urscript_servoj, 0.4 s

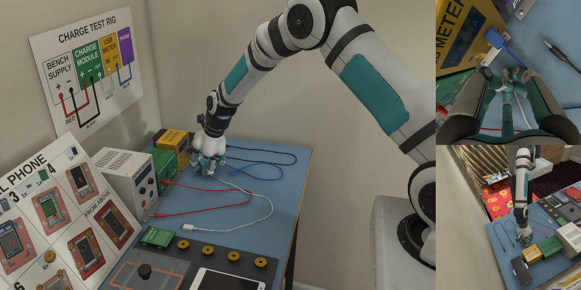R joints 36 48 87 19 26 143, 660 -371 15, 33 -8 -94, -91 22 -34, 2, tips 0 0 128, 12 -4 147, 9 10 132, -10 9 132, -10 -5 147. Torso joints 647. Base. Camera 272 520 647, 30 -81 -50, -94 -33 -4
servoj([0.6198, 0.8391, 1.5177, 0.3230, 0.4552, 2.4912])
rq_move(253)
set_thumb([0.000, 0.000, 0.128])
set_index([0.012, -0.004, 0.147])
set_middle([0.009, 0.010, 0.132])
set_ring([-0.010, 0.009, 0.132])
set_little([-0.010, -0.005, 0.147])
set_torso([0.647])
set_base([0.000, 0.000, 0.0000])

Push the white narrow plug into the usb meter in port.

servoj([0.6133, 0.8220, 1.5522, 0.3785, 0.4555, 2.3785])
rq_move(255)
set_index([0.006, -0.003, 0.144])
set_middle([0.007, 0.008, 0.132])
set_ring([-0.008, 0.008, 0.131])
set_little([-0.014, -0.002, 0.146])
set_base([0.000, 0.000, 0.0001])
